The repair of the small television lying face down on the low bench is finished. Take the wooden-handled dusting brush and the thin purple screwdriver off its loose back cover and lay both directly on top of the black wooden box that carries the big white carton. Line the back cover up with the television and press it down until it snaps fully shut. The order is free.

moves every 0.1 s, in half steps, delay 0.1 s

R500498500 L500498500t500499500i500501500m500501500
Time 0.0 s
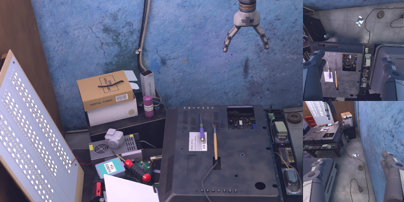C536 R698706655414552496500508600126t500425646i512574647m488574647e746665635 L573711609500600500600499492126t500575645i512426647m488426647e590645591

L489494485494498501500t500491500i500509500m500509500
L470486464486494503500t500488500i500512500m500512500
L452480445476490507500t500489500i500511500m500511500
L441476433470486508500t500491500i500511500m500511500
L434474425467486510500t500493500i500511500m500511500
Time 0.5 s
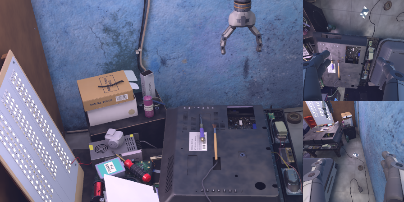C536 R698706656414552496500508600126t500425646i512574647m488574647e746665635 L564708598497599484600502498105t500562646i512440647m488440647e584643591

L432472421467486510500t500494500i500511500m500511500
L432472421467486510500t500494500i500511500m500511500
L431474424465486511500t500494500i500511500m500511500
L431474424465486511500t500493500i500511500m500511500
L430474422465486511500t500492500i500511500m500511500
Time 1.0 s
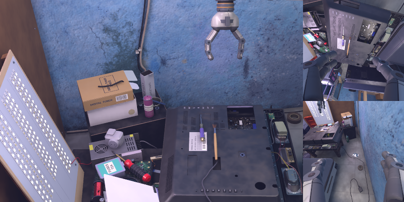C536 R698706656414552496500508600126t500425646i512574647m488574647e746665635 L546701577493589455599512509079t500552646i512456647m488456647e570643590

L432474421467486510500t500491500i500512500m500512500
L433476423466486508500t500491500i500512500m500512500
L441478433470488508500t500491500i500512500m500512500
L454482448474490508500t500491500i500512500m500512500
L474488467484494504500t500489500i500506500m500506500
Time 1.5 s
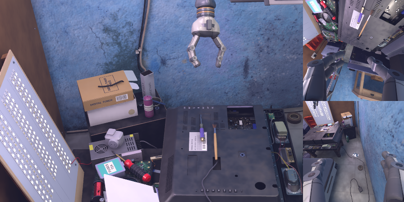C536 R698706656414552496500508600126t500425646i512574647m488574647e746665635 L530695558494573432596523516049t500539646i512473647m488473647e555646587

L489494485492498502500t500488500i500505500m500505500
Lt500487500
L500498500t500495499i500505499m500505499
Lt500486495i500512496m500512496
Lt500497500i500500499m500500499
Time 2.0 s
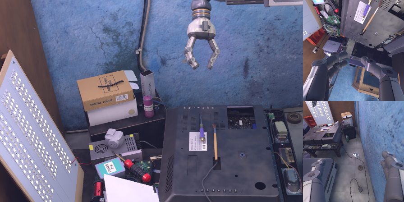C536 R698706656414552496500508600126t500425646i512574647m488574647e746665635 L528695556494571429596524517026t500524645i512481646m488481646e553647587

Li500497501m500497501
L502496499t500503502
hold
hold
hold
R502500499 L500502500
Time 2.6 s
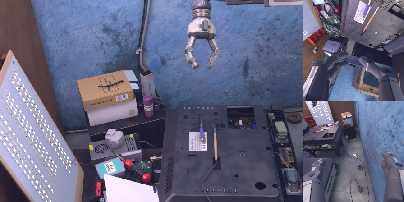C536 R698706656414552496500508600126t500425646i512574647m488574647e746665635 L529695556494571429596524516027t500523646i512479647m488479647e554647587

R502508499e500512500 L500510500e500512500
R502522499e500524500 L502520499e500522500
R499532498e500534500 L502530499e502532499
R499540498e500542500 L500540500e500542500
R500550500e500552500 L500552500e497552499
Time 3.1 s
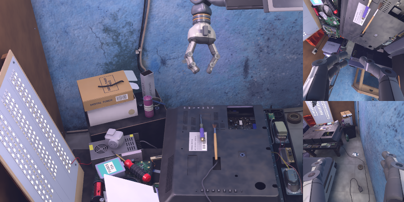C536 R698713655414552496500508600126t500425646i512574647m488574647e746672635 L529702556494571429596524516027t500523646i512479647m488479647e553654587

R500552500e501552502 L502552499e500552500
R502548499e500550500 L501548497e501548497
R502542499e500544500 L500540500e499542498
R502538499e500540500 L500538500e500540500
R500538500e500540500 L500536500e500538500
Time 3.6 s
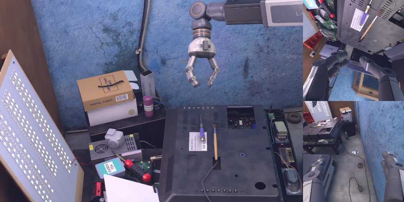C536 R698726655414552496500508600126t500425646i512574647m488574647e746685635 L529715556494571429596524516027t500523646i512479647m488479647e553667587

R499532498e500534500 L500532500e499534498
R499532498e497536499 L500532500e499534498
R502536499e500540500 L502536499e502538499
R502540499e500542500 L502538499e502542499
R500540500e500542500 L500540500e499544498
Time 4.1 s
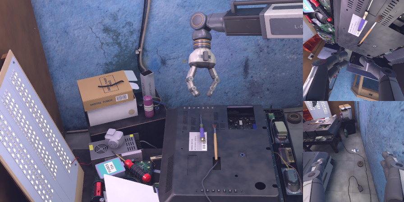C536 R698736655414552496500508600126t500425646i512574647m488574647e746695635 L529725556494571429596524516027t500523646i512479647m488479647e554677587

R500540500e500542500 L499540498e497542499
R500540500e500542500 L501540497e499542498
R502540499e500542500 L502540499e502542499
R500536500e500538500 L500536500e500540500
R500536500e500538500 L500536500e499540498
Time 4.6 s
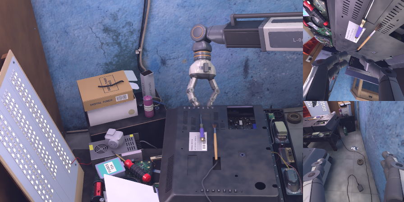C536 R698747655414552496500508600126t500425646i512574647m488574647e746706635 L529736556494571429596524516027t500523646i512479647m488479647e553688587

R500538500e500540500 L500536500e499540498
R502532499e500536500 L500532500e500534500
R502522499e500526500 L500522500e499526498
L502510499
R500500500
